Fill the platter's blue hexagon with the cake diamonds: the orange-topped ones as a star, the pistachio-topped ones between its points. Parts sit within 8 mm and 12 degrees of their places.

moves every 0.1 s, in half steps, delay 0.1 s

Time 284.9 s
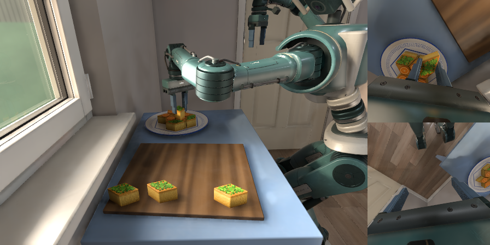C524 R584529528500600500435500424110e646486566 L492580456500600500416500445034e514534384

L534500597501462498500
L535500596500464500500e480496584
L531510588502468501500
L526520574502472501500
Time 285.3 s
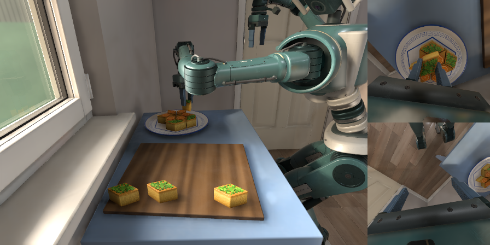C524 R583529528500600500435500424110e646486566 L500580478500600500435500424033e508534404

L520524554500480500500
L513520535500488500500
L506512516502494501500
L501504504
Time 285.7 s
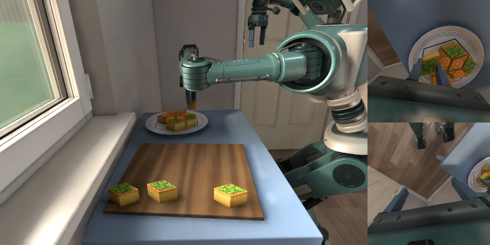C524 R584529528500600500435500424110e646486566 L504584490500600500448500415033e507536416

hold
hold
L502522501
L502544501
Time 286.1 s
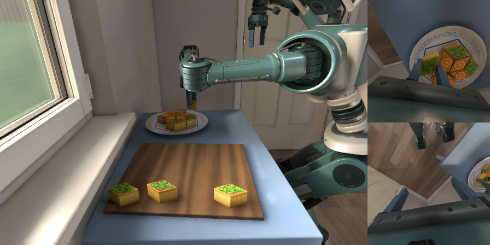C524 R584529528500600500435500424110e646486566 L504585491500600500448500414033e507537416

L502548499498498499500
L500540500
L500530500500500500500
L500520500
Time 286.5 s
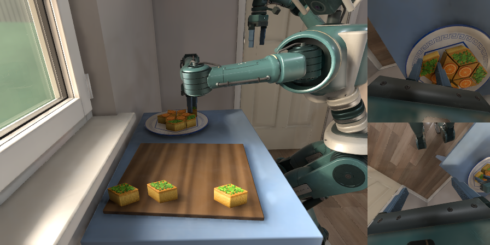C524 R584529528500600500435500424110e646486566 L505594491500600500449500414033e507541416

hold
hold
hold
L500502500500500500513
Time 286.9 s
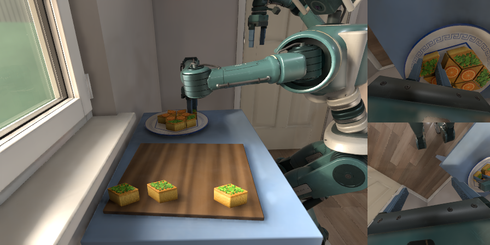C524 R584529528500600500435500424110e646486566 L505596491500600500449500414033e507542416

hold
hold
hold
L500484500
